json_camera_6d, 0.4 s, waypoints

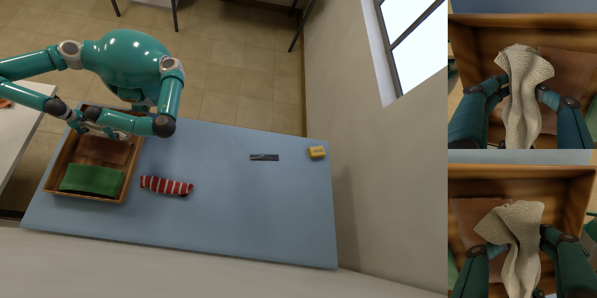R -710 -119 1070, -8 22 97, 13 -97 23, 19, tips 0 -18 145, 12 18 146, -12 17 146. L -554 -91 1076, -8 23 97, -15 96 -24, 24, tips 0 19 144, 12 -23 147, -12 -22 147. Base. Camera 1117, 10 -37 -92
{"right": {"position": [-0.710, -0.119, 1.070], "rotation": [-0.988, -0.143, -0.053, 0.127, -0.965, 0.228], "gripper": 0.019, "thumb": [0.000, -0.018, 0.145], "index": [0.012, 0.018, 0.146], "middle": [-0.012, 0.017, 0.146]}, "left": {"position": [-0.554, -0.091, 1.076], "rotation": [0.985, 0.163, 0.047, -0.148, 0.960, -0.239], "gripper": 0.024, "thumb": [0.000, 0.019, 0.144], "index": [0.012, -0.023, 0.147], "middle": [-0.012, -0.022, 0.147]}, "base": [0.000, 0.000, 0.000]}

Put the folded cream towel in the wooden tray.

{"right": {"position": [-0.706, -0.171, 1.110], "rotation": [-0.988, -0.144, -0.054, 0.133, -0.978, 0.161], "gripper": 0.004, "thumb": [0.000, -0.009, 0.142], "index": [0.012, 0.011, 0.144], "middle": [-0.012, 0.011, 0.144]}, "left": {"position": [-0.546, -0.141, 1.117], "rotation": [0.986, 0.160, 0.043, -0.150, 0.974, -0.170], "gripper": 0.008, "thumb": [0.000, 0.011, 0.142], "index": [0.012, -0.015, 0.144], "middle": [-0.012, -0.014, 0.144]}, "base": [0.000, 0.000, 0.000]}
